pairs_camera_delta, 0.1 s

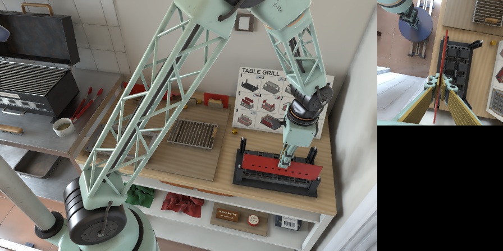R 355 136 1050, 1 69 73, 22 -71 67, 4. Base. Camera 1054, -5 -69 -72

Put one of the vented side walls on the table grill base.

position x=+0 y=+1 z=+1 rotation rx=-0.5 ry=+0.4 rz=-0.3 grip=-4 | base forward=+0 left=+0 turn_left=+0.0
